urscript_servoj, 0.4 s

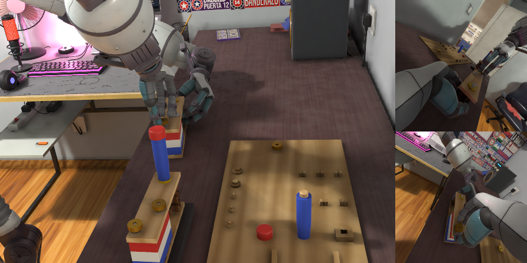R joints 113 28 -135 113 54 -16 41, 549 35 120, 0 0 -100, 35 94 0, 34, tips 21 31 154, 33 85 154, 9 85 155. L joints 54 45 -67 65 142 -74 -34, 581 199 44, -69 -61 -38, -67 74 1, 39, tips 22 -27 153, 30 -85 155, 6 -89 154. Torso joints 549. Base. Camera 666 -1069 634, -2 89 -46, 100 -2 -10
servoj([1.9776, 0.4806, -2.3476, 1.9727, 0.9365, -0.2845, 0.7110]) # right
rq_move(182) # right
set_thumb([0.021, 0.031, 0.154]) # right
set_index([0.033, 0.085, 0.154]) # right
set_middle([0.009, 0.085, 0.155]) # right
servoj([0.9412, 0.7813, -1.1626, 1.1393, 2.4744, -1.2911, -0.5936]) # left
rq_move(171) # left
set_thumb([0.022, -0.027, 0.153]) # left
set_index([0.030, -0.085, 0.155]) # left
set_middle([0.006, -0.089, 0.154]) # left
set_torso([0.549])
set_base([0.000, 0.000, 0.0000])

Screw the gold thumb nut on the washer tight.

servoj([2.0698, 0.3862, -2.4761, 1.9258, 1.3150, -0.1067, 0.3187]) # right
rq_move(183) # right
servoj([0.9430, 0.7826, -1.1626, 1.1432, 2.4733, -1.2887, -0.5913]) # left
rq_move(202) # left
set_thumb([0.022, -0.039, 0.151]) # left
set_index([0.030, -0.079, 0.153]) # left
set_middle([0.007, -0.083, 0.152]) # left
set_base([0.000, 0.000, -0.0001])
